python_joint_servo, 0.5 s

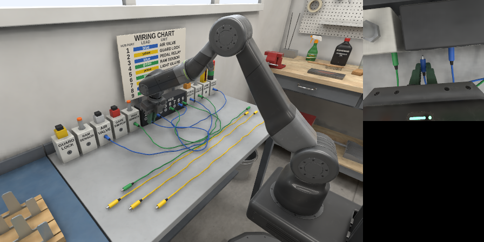R joints -16 50 67 -5 49 19, 710 101 48, 26 0 -97, 0 -100 0, 11. Torso joints 420. Base. Camera 16 627 556, 59 -63 -51, -72 -69 1
arm.servo_j([-0.277, 0.866, 1.175, -0.093, 0.848, 0.333])
arm.gripper.move(0.011)
torso.move(0.420)
base.move(0.000, 0.000, 0.000)

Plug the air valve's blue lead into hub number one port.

arm.servo_j([-0.265, 0.909, 1.092, -0.086, 0.889, 0.315])
arm.gripper.move(0.000)
